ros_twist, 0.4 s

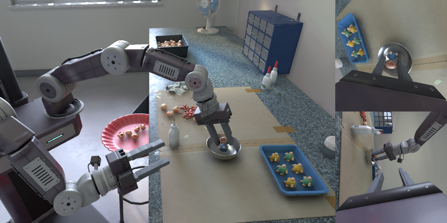R 544 229 903, 35 93 12, -22 -4 98, 52. L 606 483 818, 35 22 -91, -89 -22 -39, 38. Camera 888 -126 1361, -56 63 -54, 75 66 -2

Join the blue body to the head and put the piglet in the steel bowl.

right_twist: {linear: {x: 0.000, y: 0.000, z: 0.000}, angular: {x: 0.00, y: 0.00, z: 0.00}}
right_gripper: {position: 0.052}
left_twist: {linear: {x: 0.000, y: -0.001, z: -0.044}, angular: {x: 0.00, y: 0.00, z: 0.00}}
left_gripper: {position: 0.029}
